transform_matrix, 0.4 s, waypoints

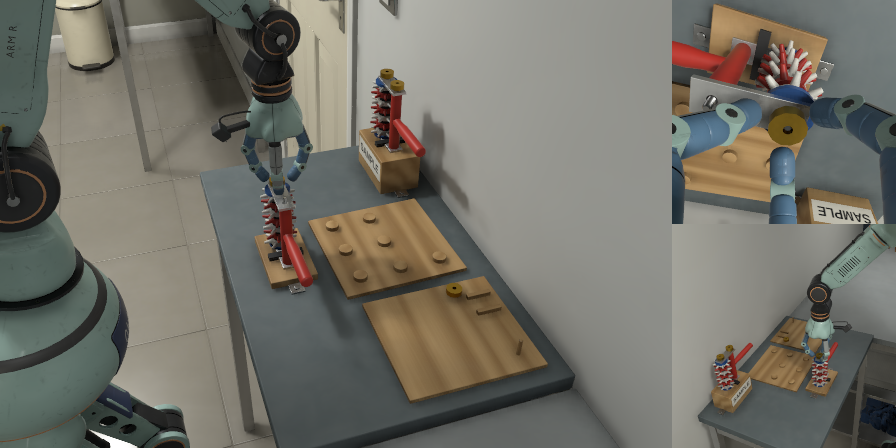R 348 68 155, 1 1 -100, 23 97 1, 35, tips 0 -25 146, 23 14 146, -21 11 146. Base. Camera 172 -846 771, 23 76 -61, 96 -29 0
matrix: -0.974 0.227 0.009 0.348 0.227 0.974 0.006 0.068 -0.008 0.008 -1.000 0.155; gripper: 0.035; thumb: 0.000 -0.025 0.146; index: 0.023 0.014 0.146; middle: -0.021 0.011 0.146
base: 0.000 0.000 0.000

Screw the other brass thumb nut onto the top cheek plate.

matrix: -0.978 0.210 0.009 0.358 0.210 0.978 0.007 0.059 -0.008 0.008 -1.000 0.177; gripper: 0.034; thumb: 0.000 -0.026 0.146; index: 0.022 0.013 0.146; middle: -0.022 0.012 0.146
